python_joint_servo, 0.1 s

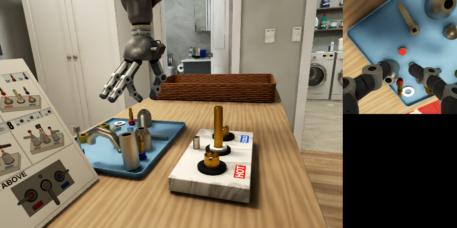R joints 33 49 40 78 -53 75 -71, 724 -93 971, 1 1 -100, 48 88 1, 27, tips 0 -26 176, 30 124 158, 0 24 178, -30 125 157. Torso joints 778. Base. Camera 327 537 1117, 43 -86 -28, -90 -43 -5
arm.servo_j([0.572, 0.861, 0.701, 1.356, -0.930, 1.305, -1.244])
arm.gripper.move(0.027)
arm.move_thumb(0.000, -0.026, 0.176)
arm.move_index(0.030, 0.124, 0.158)
arm.move_middle(0.000, 0.024, 0.178)
arm.move_ring(-0.030, 0.125, 0.157)
torso.move(0.778)
base.move(0.000, 0.000, 0.000)

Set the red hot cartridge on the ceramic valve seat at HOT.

arm.servo_j([0.544, 0.913, 0.683, 1.259, -0.949, 1.349, -1.315])
arm.move_index(0.030, 0.126, 0.157)
arm.move_middle(0.000, 0.024, 0.177)
arm.move_ring(-0.030, 0.124, 0.157)
